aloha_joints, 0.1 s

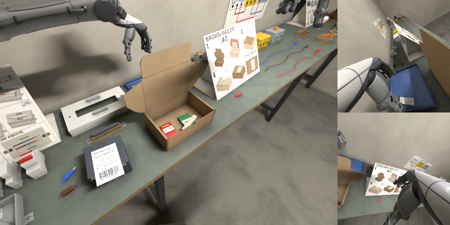R joints 73 84 -23 95 -95 101 -152, 551 -375 399, 0 0 -100, 100 0 0, 104, tips 9 -10 133, 25 112 135, 7 113 135, -11 113 131. L joints 93 52 -72 99 86 -61 30, 707 56 242, -1 0 -100, -75 66 1, 78, tips 11 -3 133, 25 -98 136, 7 -98 135, -12 -99 131. Torso joints 648. Base. Camera 136 -8 507, 68 -6 -73, -9 -100 0
[1.625, 0.905, -1.249, 1.735, 1.495, -1.061, 0.523, 0.76, 0.011, -0.003, 0.133, 0.025, -0.098, 0.136, 0.007, -0.098, 0.135, -0.012, -0.099, 0.131, 1.277, 1.460, -0.408, 1.657, -1.659, 1.760, -2.658, 1.00, 0.009, -0.010, 0.133, 0.025, 0.112, 0.135, 0.007, 0.113, 0.135, -0.011, 0.113, 0.131, 0.648, 0.000, 0.000, 0.000]

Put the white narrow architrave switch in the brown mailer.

[1.541, 0.870, -1.254, 1.634, 1.570, -0.971, 0.232, 0.75, 0.010, -0.004, 0.133, 0.025, -0.098, 0.136, 0.007, -0.098, 0.135, -0.011, -0.099, 0.131, 1.279, 1.460, -0.408, 1.655, -1.659, 1.762, -2.659, 1.00, 0.009, -0.010, 0.133, 0.025, 0.112, 0.135, 0.007, 0.113, 0.135, -0.011, 0.113, 0.131, 0.648, 0.000, 0.000, 0.000]
